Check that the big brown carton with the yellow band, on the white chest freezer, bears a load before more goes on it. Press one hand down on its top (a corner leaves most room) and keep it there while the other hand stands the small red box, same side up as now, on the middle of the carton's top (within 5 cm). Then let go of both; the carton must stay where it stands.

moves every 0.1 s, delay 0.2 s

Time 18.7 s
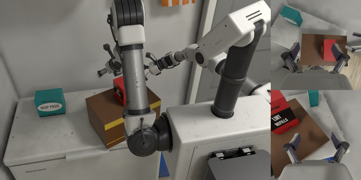C540 R508712538416555500500500600096e583638478 L468677494462574556583500556096e498572418

R506493499
hold
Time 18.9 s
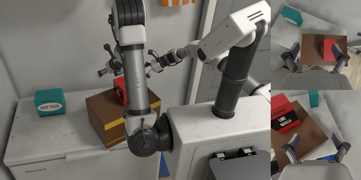C540 R510709538416555500500500600096e584635478 L468677494462574555583500556096e498572419

R501498498 L501500498
hold
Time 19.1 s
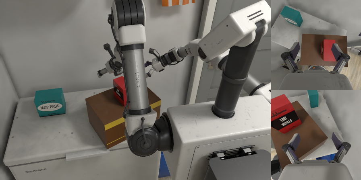C540 R510708538416555499499500600096e584635478 L468677494462574555583500556096e498572419

hold
hold
